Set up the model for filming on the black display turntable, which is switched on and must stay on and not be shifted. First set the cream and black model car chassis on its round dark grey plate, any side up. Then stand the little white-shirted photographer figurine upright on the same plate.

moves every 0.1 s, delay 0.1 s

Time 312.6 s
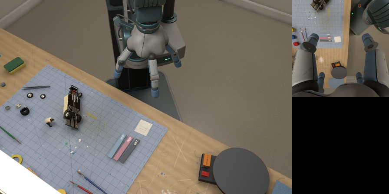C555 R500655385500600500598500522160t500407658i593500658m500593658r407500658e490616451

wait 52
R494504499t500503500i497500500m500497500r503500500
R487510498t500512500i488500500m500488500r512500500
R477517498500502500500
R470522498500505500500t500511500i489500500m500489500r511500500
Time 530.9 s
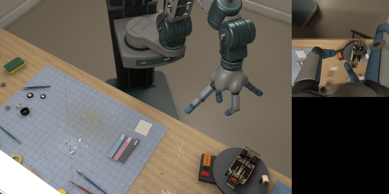C555 R562686372506598480525479406040t500471658i624500638m500530658r376500638e532617452

done
